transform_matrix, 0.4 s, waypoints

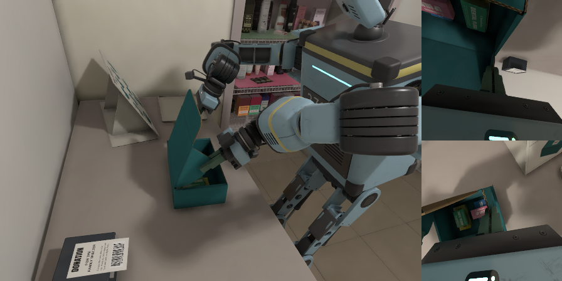R 502 -156 1031, 46 -7 -88, -17 -99 -1, 2. L 518 60 1009, 80 -5 -60, 4 100 -2, 2. Base. Camera 684 559 1459, -28 -78 -56, -95 29 7
right matrix: 0.870 -0.168 0.463 0.502 -0.156 -0.986 -0.066 -0.156 0.467 -0.015 -0.884 1.031; gripper: 0.002
left matrix: -0.601 0.042 0.798 0.518 0.009 0.999 -0.046 0.060 -0.799 -0.021 -0.601 1.009; gripper: 0.002
base: 0.000 0.000 0.000

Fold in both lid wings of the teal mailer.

right matrix: 0.732 -0.155 0.664 0.483 -0.122 -0.988 -0.096 -0.153 0.671 -0.010 -0.742 1.007; gripper: 0.001
left matrix: -0.405 0.054 0.913 0.502 -0.002 0.998 -0.060 0.060 -0.914 -0.026 -0.404 0.984; gripper: 0.000
